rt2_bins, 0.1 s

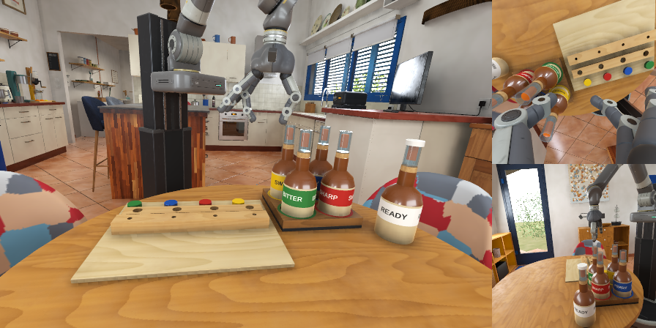R 586 -149 310, -2 -1 -100, -89 -46 2, 61, tips 0 -43 176, 30 122 159, 0 41 178, -30 123 159. Camera 936 -707 348, -58 77 -26, 79 61 5

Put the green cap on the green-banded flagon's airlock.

0 112 117 117 128 127 130 152 128 128 128 128 128 128 128 128 128 128 128 128
